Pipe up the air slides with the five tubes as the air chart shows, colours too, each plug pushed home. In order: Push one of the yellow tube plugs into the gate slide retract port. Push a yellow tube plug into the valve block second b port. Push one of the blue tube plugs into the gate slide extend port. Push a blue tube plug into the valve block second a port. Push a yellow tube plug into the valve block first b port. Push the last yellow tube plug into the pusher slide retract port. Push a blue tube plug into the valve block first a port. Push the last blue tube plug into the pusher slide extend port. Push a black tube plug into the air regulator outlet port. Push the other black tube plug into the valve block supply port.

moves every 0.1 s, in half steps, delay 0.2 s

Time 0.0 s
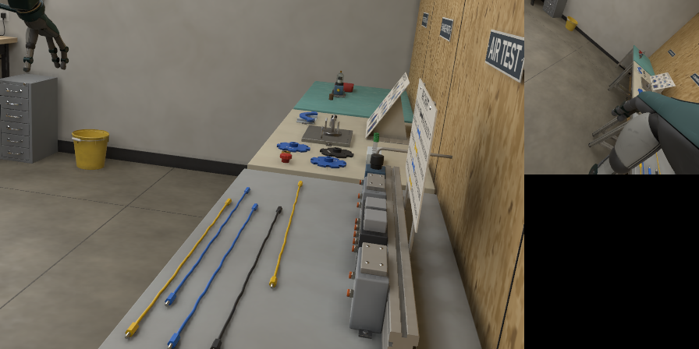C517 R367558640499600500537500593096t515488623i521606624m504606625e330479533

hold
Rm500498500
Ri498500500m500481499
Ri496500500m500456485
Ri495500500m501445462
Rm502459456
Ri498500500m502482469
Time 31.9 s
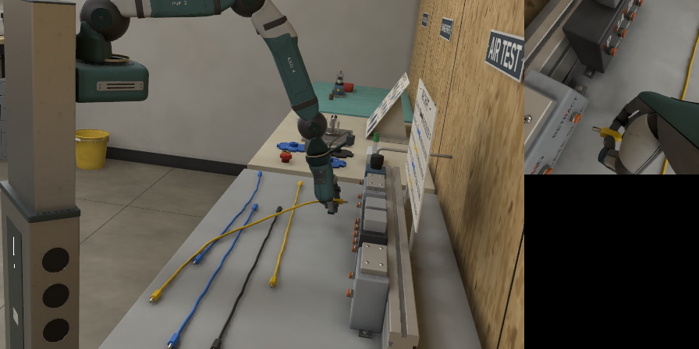C517 R561634648547568557485569429000t518536606i519558607m505540564e491505636

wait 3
R504502501503508497500
R510504501506516494500
R515506501507518492500
R519504500506516494500
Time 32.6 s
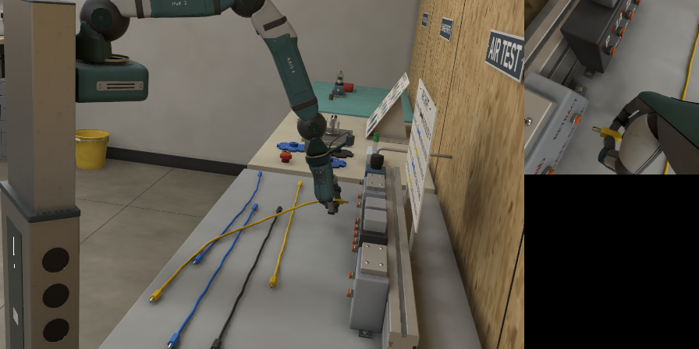C517 R562635648550566556484570431000t518536606i519558607m505540564e491505636

R517502499504512495500
R515500499
R511500497500502500500
R511500497
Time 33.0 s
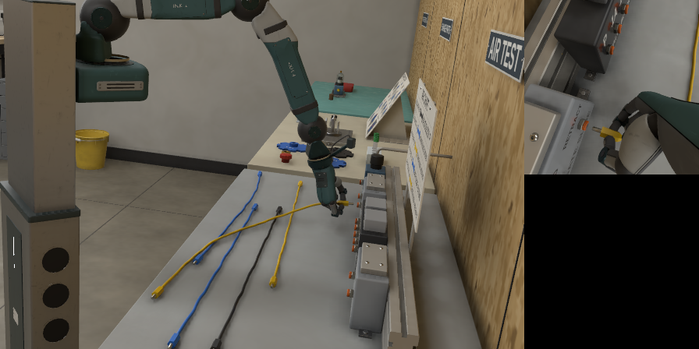C517 R566635648558562553480574436000t518536606i519558607m505540564e491508636

R511500497
R509500497
hold
R504498499
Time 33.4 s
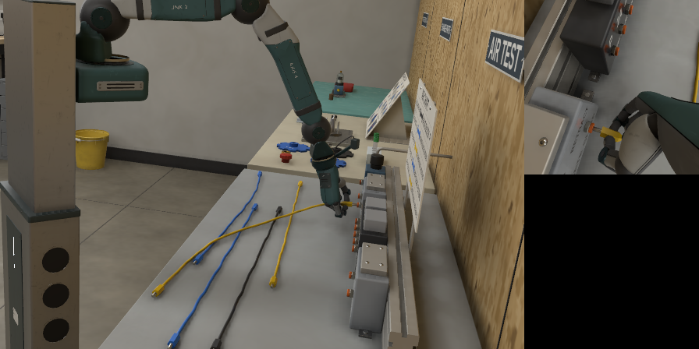C517 R568635647558562553479574436000t517536606i519558607m505540564e492509636

hold
hold
R508496501
R515496501
R519494500
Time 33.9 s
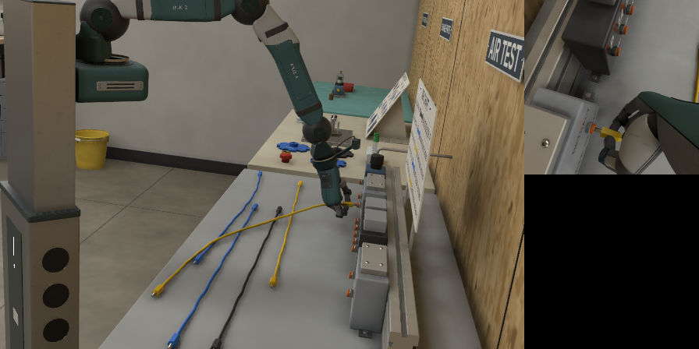C517 R568635647558562553479574436000t517536606i519558607m505540564e492510636

R521494499
R526494498
R526494498501502498500
R525494500
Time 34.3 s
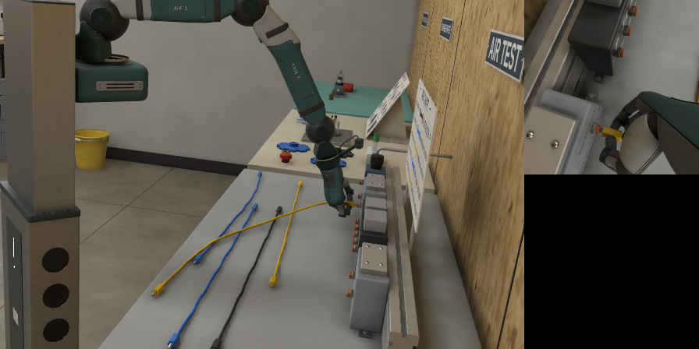C517 R571635647558562552479574436000t516537605i518558607m505540564e492511636

Rm500501500
hold
Rm500501501
hold
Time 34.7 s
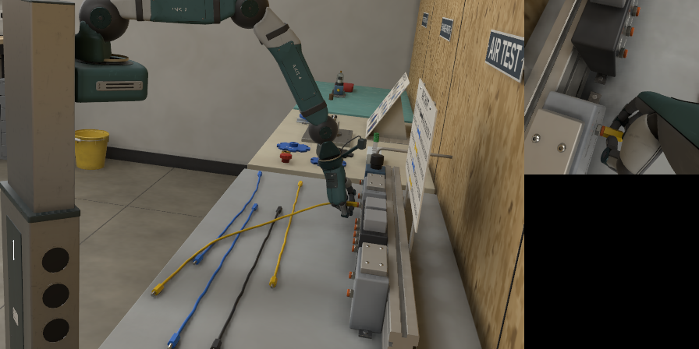C517 R572635647559562552478574436000t515537604i518558607m505540564e492512635

hold
R504498499m500499501
R494498500
R491500501m500499500
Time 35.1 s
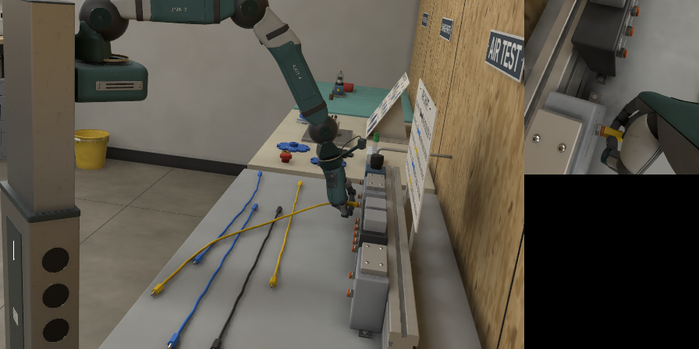C517 R572635647559562552478574436000t515537604i518558607m505541564e492512635

R491500501m500500499
hold
R494500500499498502500
R494500500
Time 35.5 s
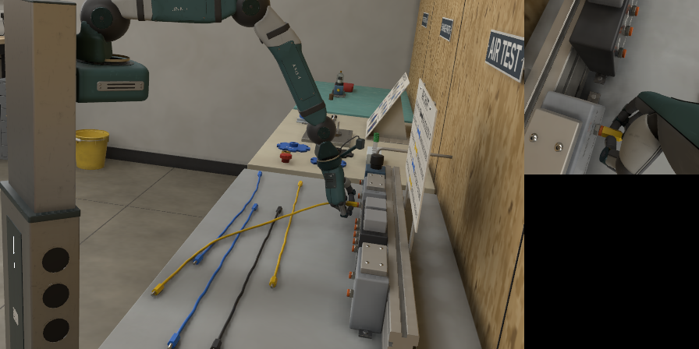C517 R571635647559561552479574436000t517537605i518558607m505540564e492511635

hold
Rt501503498i501493496m501504511
Rt501488502i499512500
R496500499t500487502i498514500
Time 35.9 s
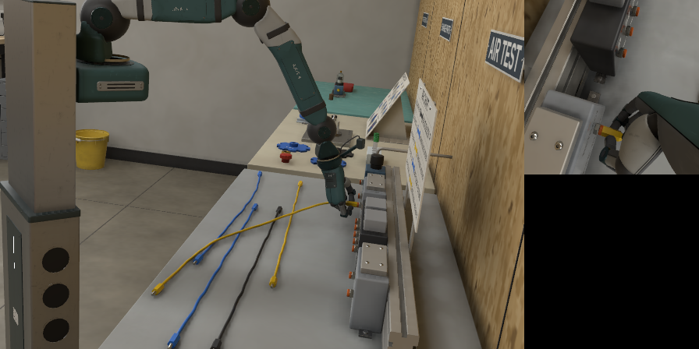C517 R571635647558562552479574436000t517537605i518558607m505540564e492511636

R500500500t500487502i498514500m500502505
Rt500497500i500503501
Rt500502499i500497500
Rt500504499
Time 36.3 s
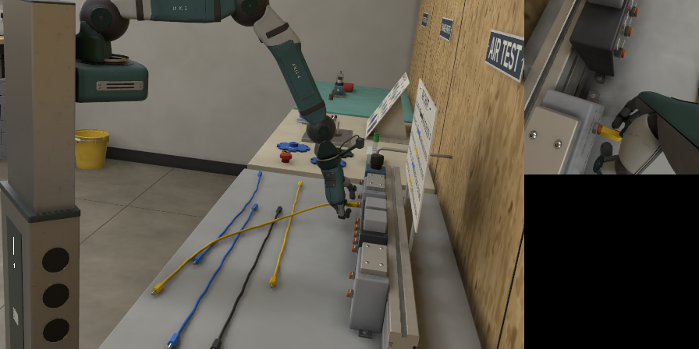C517 R571635647558562552479574436018t517524607i517570607m507544574e492510636

R502502501
Ri500499500m499501503
R500500500
R491490495501500498500
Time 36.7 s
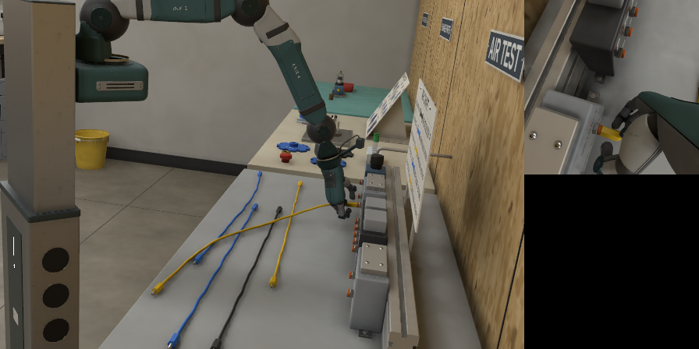C517 R571635647558562552479574436014t517527606i517568607m507544574e492510636

R481480488499498496500m500500502
R468468477497494491500m500500499
R455464464494488485500
R448468454490482480500m500500498
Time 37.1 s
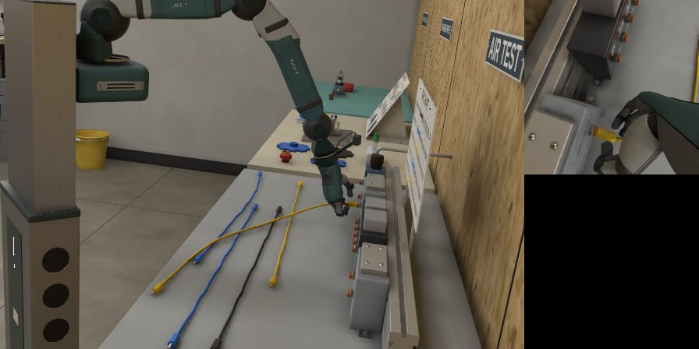C517 R568632645559561553481574435014t517527606i517568608m506544577e491507635

R446474445485480476500
R447480443482480477500
R449484443480480479500
R450488446478480478500
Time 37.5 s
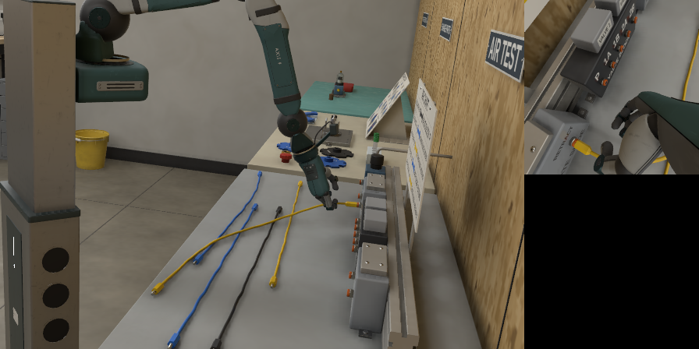C517 R557625635561557555502569427014t517527606i517567608m506544574e488496629

R450490446475480479500
R453492445472482483500
R453492443471484484500
R455494443471484486500
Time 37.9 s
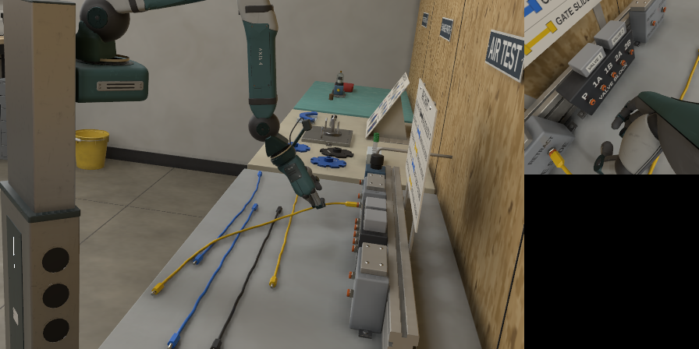C517 R546622623561557554523553418014t517527606i517567608m506544574e487493621

R457496444468486488500
R460496443468486490500
R460494441467488491500
R462494441466488493500
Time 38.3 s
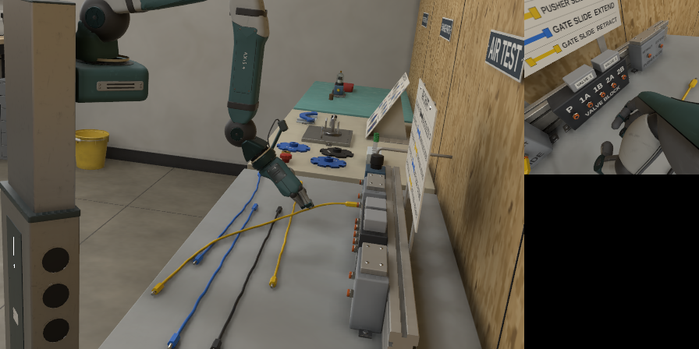C517 R536621611561563548537530412014t517527606i517567608m506544574e486493613

R464496442466490495500
R465498440465490499500
R463498438464492501500
R463498438463492503500
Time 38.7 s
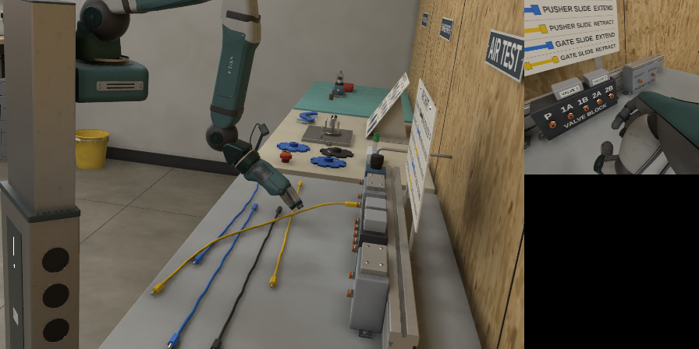C517 R528620597560572535546506411014t517527606i517567608m506544574e484495604

R463498438465492505500
R462498435464494507500
R460500435465494510500
R458500436465496512500
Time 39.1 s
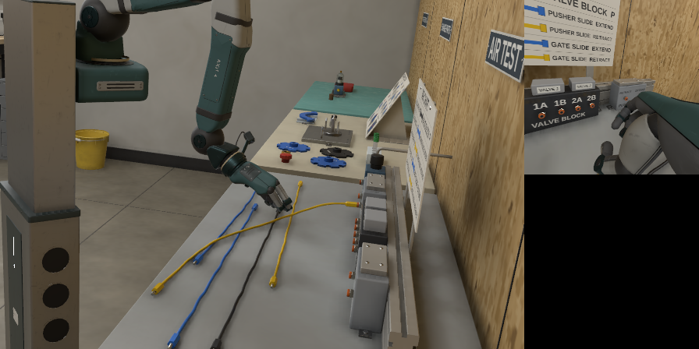C517 R520620583556581518551483416014t517527606i517567608m506544574e481496594

R455500437466496514500
R455502437467496517500
R455502437467496517500
R453504438469496519500
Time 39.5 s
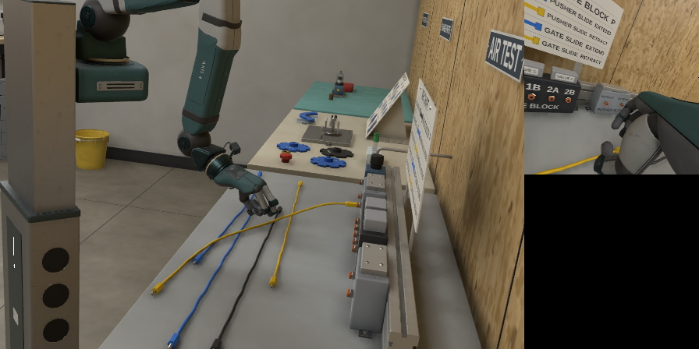C517 R511620569547588498557468424014t517527606i517567608m506544574e476496585

R451504438470496522500
R448504439472496522500
R448506441471496524500
R445508442472496527500
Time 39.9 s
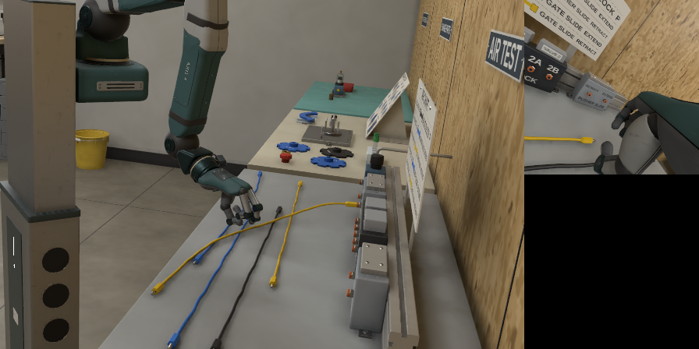C517 R500621555534592479565461435014t517527606i517567608m506544574e470497576

R445510442476496528500
R445510442478496529500
R445512444479496531500
R443514448483494532500
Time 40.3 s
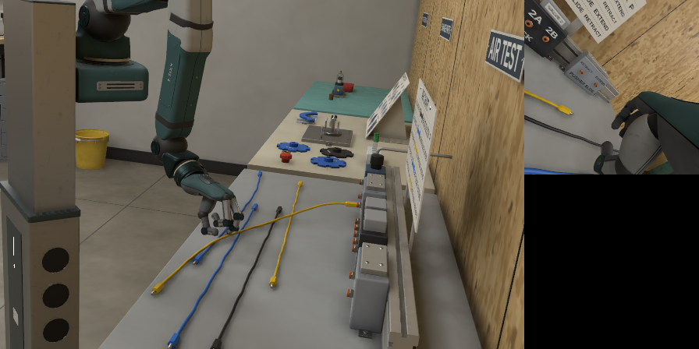C517 R488623542517591462575463445014t517527606i517567608m506544574e463497569

R440514453485494533500
R439516455487494534500
R438520459489492534500
R438526463491490535500
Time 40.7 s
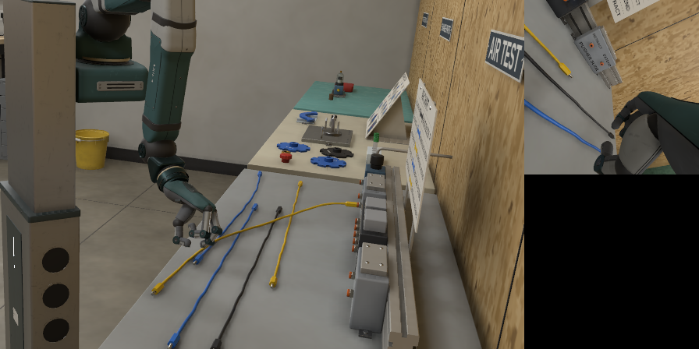C517 R475626531497587451584476452014t517527606i517567608m506544574e456497562

R441530468493490535500
R452532472497492528500
R467532479500494519500
R483522488499498510500
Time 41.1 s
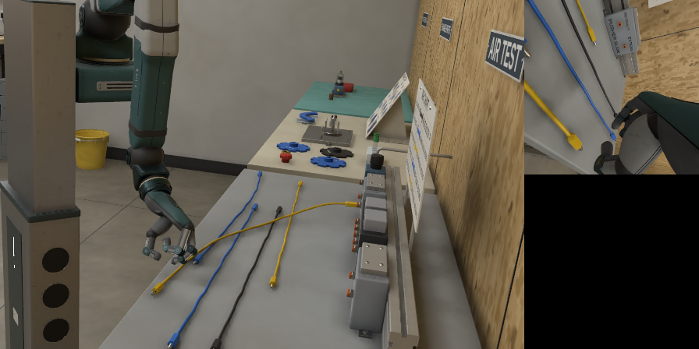C517 R462632524480581444591495460014t517527606i517567608m506544574e449500557

hold
R500500500500500500500
R500500500
R502502501t500501500
R506516508500498500500t500504499i500497499m500500499
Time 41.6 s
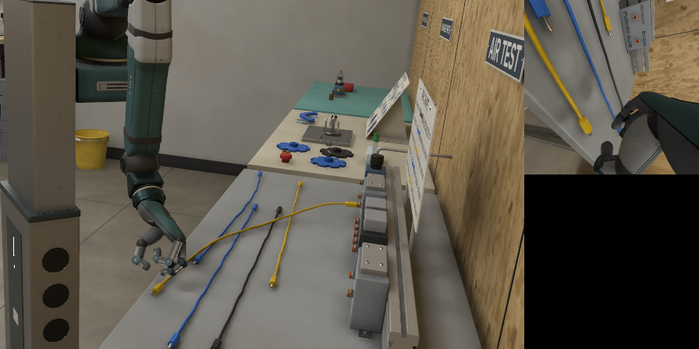C517 R459635522475579444592501461014t517527606i517567608m506544574e446503555

R510532516500496500500t500502500i500498500m500499500
R508544515t501504499i501496499m500500499
R506546508500498500500t500499500i500500501m500500501
R503536505t500503499i500496499m500500499
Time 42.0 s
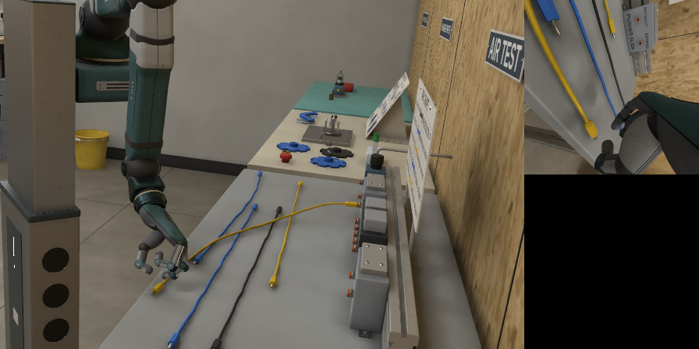C517 R460639523476579443593501463010t517529606i517566607m506544574e448506554

R501522503t500498501i500500501m500500501
R501510503
Rt500498501i500502501
hold
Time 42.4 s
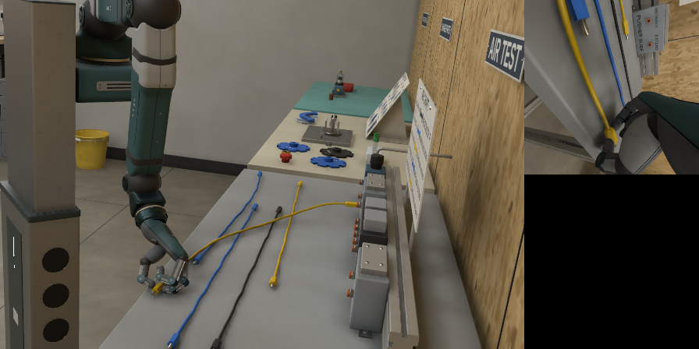C517 R461646524477579443593501464007t518531606i518563607m506543573e449514554

Ri499503501
Rt500504500i500497501
hold
Ri500496501
Rt501503500i501496500
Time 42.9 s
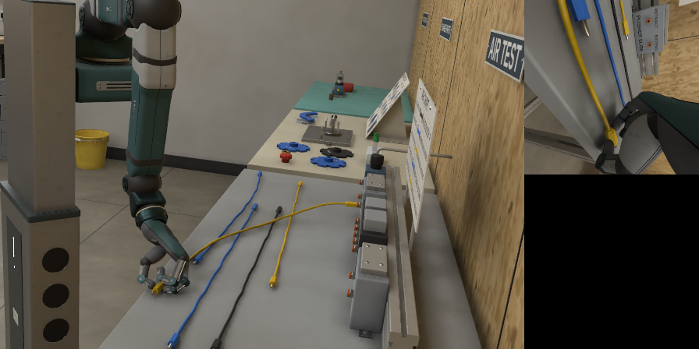C517 R461646524477579443593501464008t517530606i518564607m506543574e449514554

Ri501496500
Rt501498500i500500501
Rt501506497i501493497m500500498
Rt502515491i503485491m500500497
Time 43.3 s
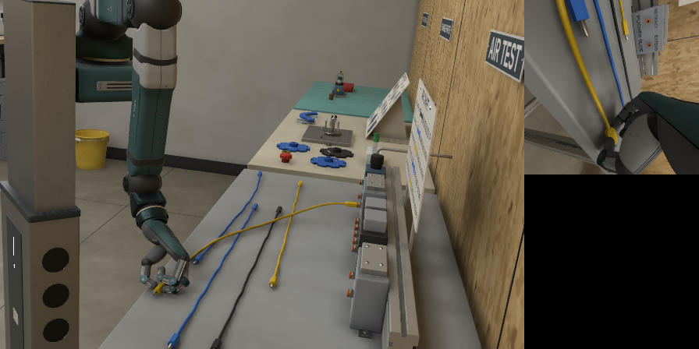C517 R461646524477579443593501464003t517534606i518561607m506543574e449514554

Rt503521487i504480487m500500497
Rt502519488i504481488m500500497
Rt502520489i504480488m500500497
Rm500500497
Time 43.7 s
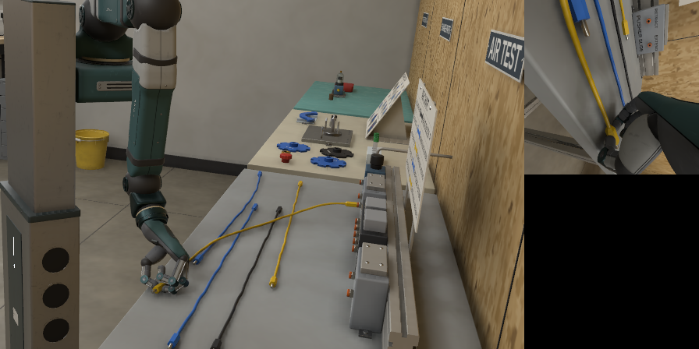C517 R461646524477579443593501464001t518536604i518560606m506543572e449514554

Rm500500497
Rm500500497
hold
Rm500500497
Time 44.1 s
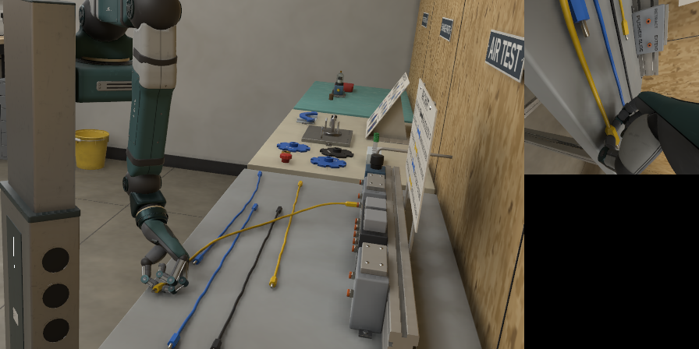C517 R461646524477579443593501464000t518536605i519560607m506543567e449514554

Rm499497498
hold
hold
hold
hold
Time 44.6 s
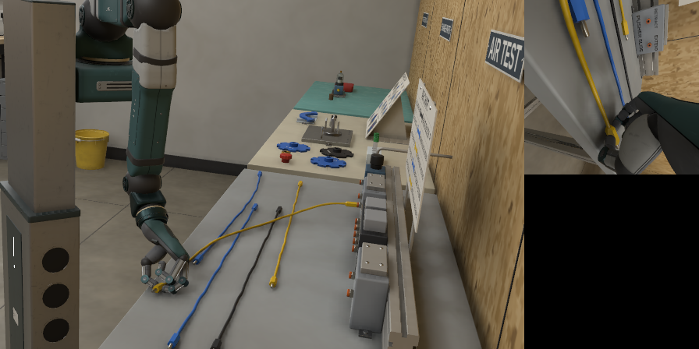C517 R461646524477579443593501464000t518536605i519560607m505541564e449514554

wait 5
R498496499
R500486500
R503466503499496502500
R508448509500492506500
R522430516501484511500
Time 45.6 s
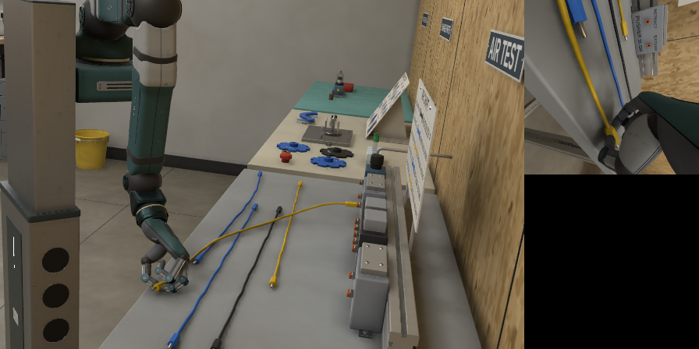C517 R461645524477579443593501464000t518536605i519559607m505541564e449513554

R534418524499478515500
R540424532501472517500
R543438535500470519500
R544450533500470519500
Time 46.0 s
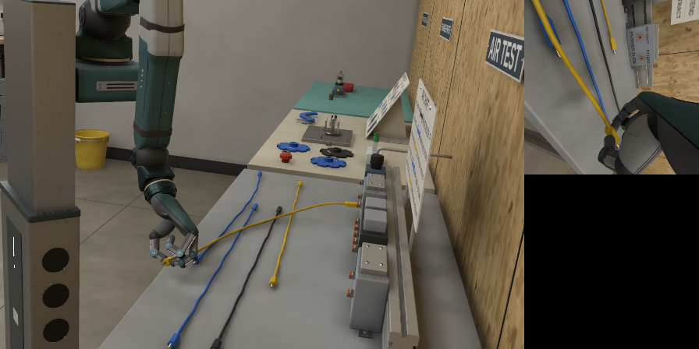C517 R466631528478577441596508474000t518536605i519559607m505540564e451497559

R544458533500470519500
R546466534498468518500
R545472536498468518500
R546478534498468518500
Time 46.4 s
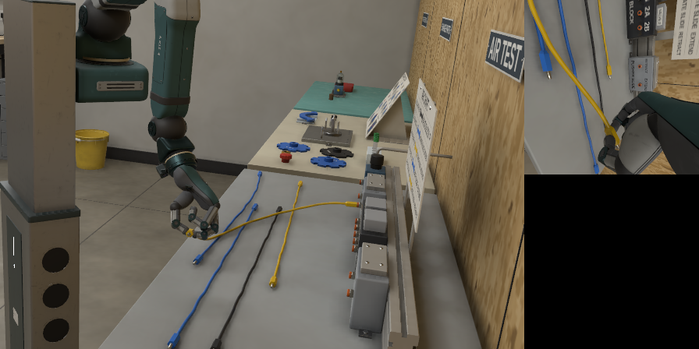C517 R475619535481574436597522496000t518536605i519559607m505540564e455483569

R546482534499468516500
R545486536497468516500
R545490536497468516500
R543494535497468516500
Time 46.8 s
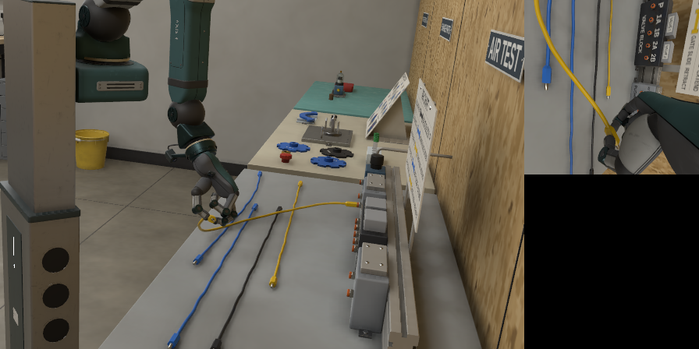C517 R484614542487571430592535519000t518536605i519559607m505540564e458477578

R545496536497468516500
R545498536497468516500
R545502536497468516500
R545506536497468516500
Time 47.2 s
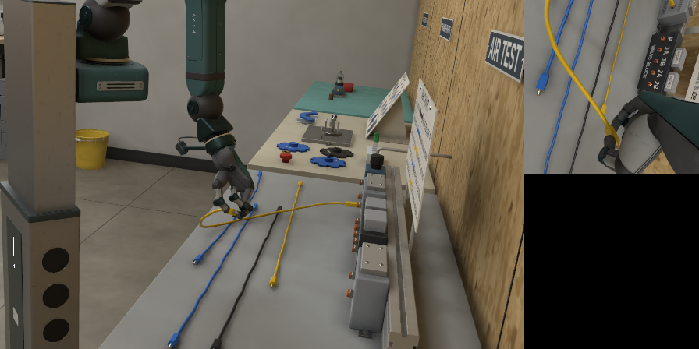C517 R494612549496568426579547539000t518536605i519559607m505540564e462474585

R545508536497468516500
R545510536498468514500
R545514538498468514500
R546518538498468514500
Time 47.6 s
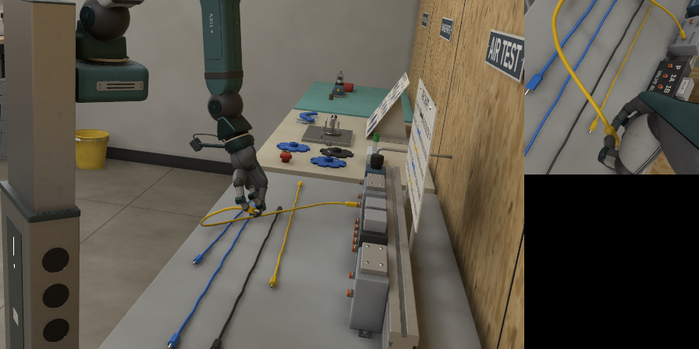C517 R504613556506566425562557555000t518536605i519559607m505540564e467475590

R547522536496466513500
R547528536496466513500
R545536536496468513500
R547546536498468514500
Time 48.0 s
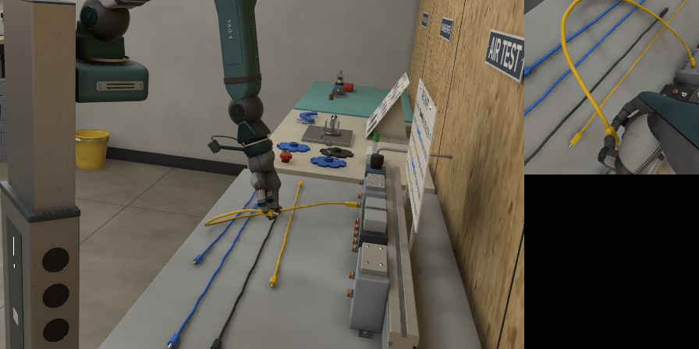C517 R514617563518565426540564566000t518536605i519559607m505540564e472479595

R545556536496468513500
R531560527497476510500
R518554516499488504500
R506530508499496502500
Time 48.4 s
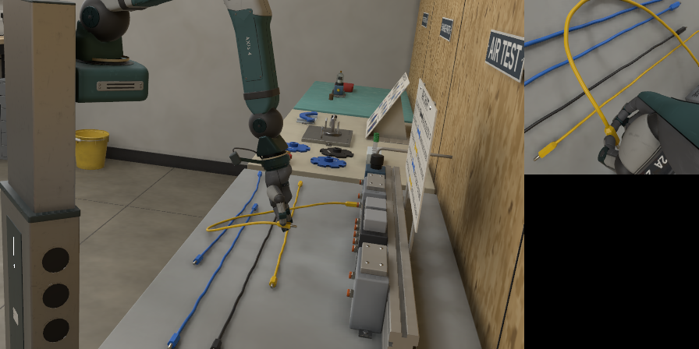C517 R524627570529565430516569571000t518536605i519559607m505540564e480489598

R503510505500498500500
hold
hold
hold
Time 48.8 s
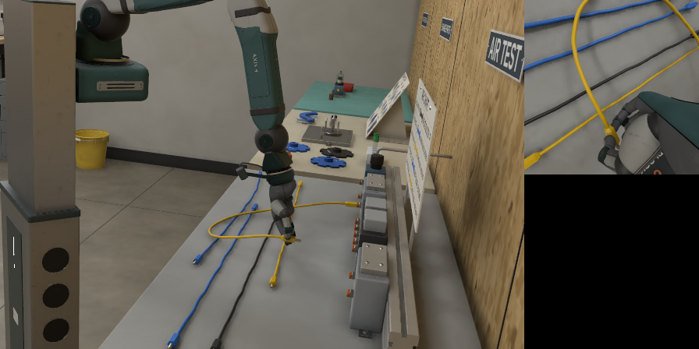C517 R527634572531566431510569571000t518536605i519559607m505540564e483496599

hold
R522498497
R545498491501502498500
R556500489
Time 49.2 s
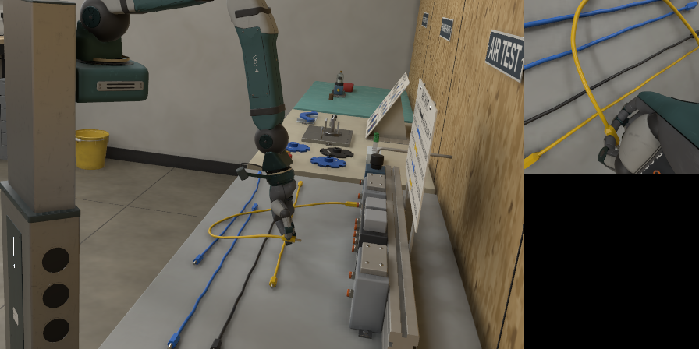C517 R527634572531566431511569571000t518536605i519559607m505540564e483496599

R556500489501502498500
R554500490
R555500493
R555500493500498500500
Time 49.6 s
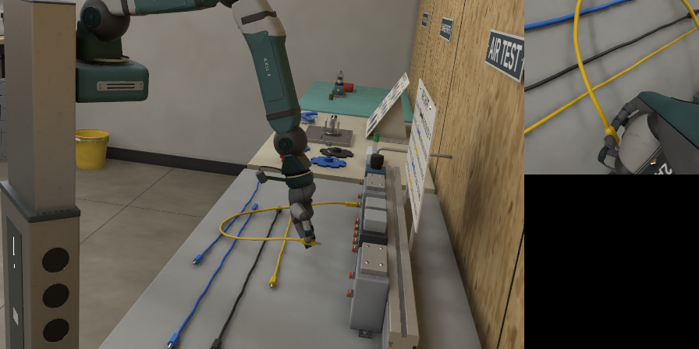C517 R539634570531566431512569571000t518536605i519559607m505540564e485500600

R553500492
R540500494
R524498497
R515498499
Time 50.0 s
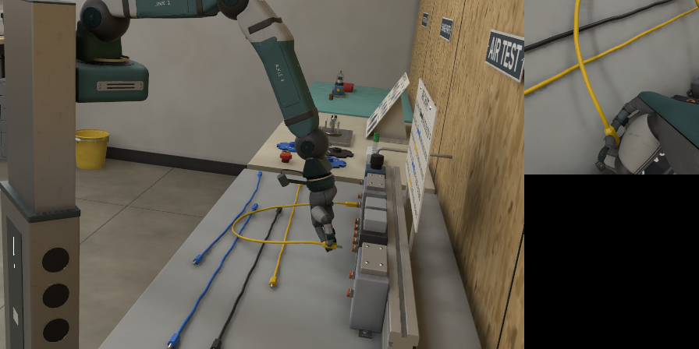C517 R551634568532566432512569572000t518536605i519559607m505540564e487505600

R513500498
R513500498500498500500
R511500499
R506500500
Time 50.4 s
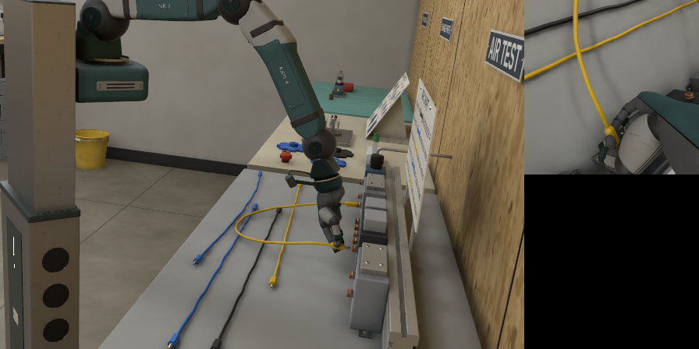C517 R554634567532566432512569572000t518536605i519559607m505540564e487508600

hold
hold
R507498498
R512496495
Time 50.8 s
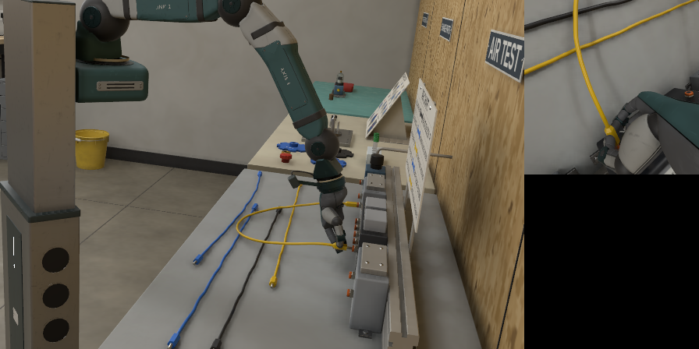C517 R555634567532566432511569572000t518536605i519559607m505540564e487509600

R516496495
R521496494
R523496493
R526496492
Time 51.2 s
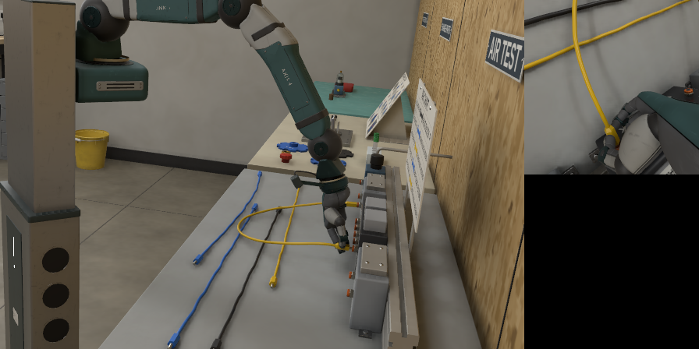C517 R557634567532566432511569572000t518537605i519559607m505540564e488510600

hold
hold
R515494494
hold
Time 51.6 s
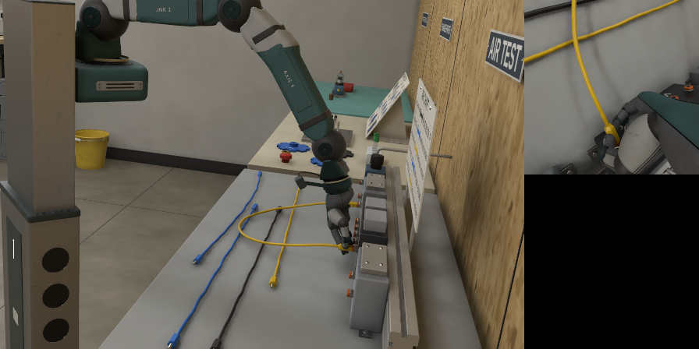C517 R559634566532566432510569572000t519537605i519559607m505540564e488512600

R512494495
R503496497
R494496500
R491498501
R491498501
hold
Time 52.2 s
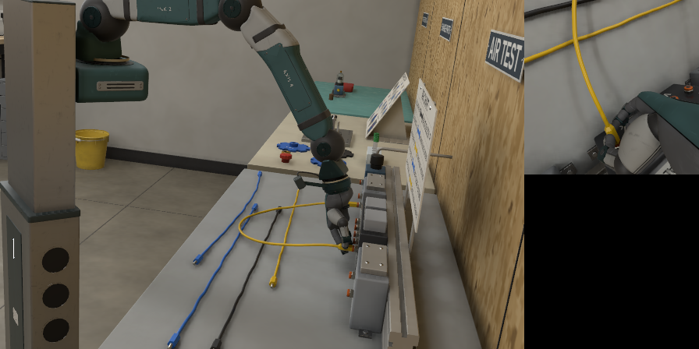C517 R558634566533566432511569572000t519537605i519559608m505540564e488511600

hold
R495498503t502514492i503485491
R497498501t501505497i501494497
Rt500499500i500501500
R499500502t500497500i500503500
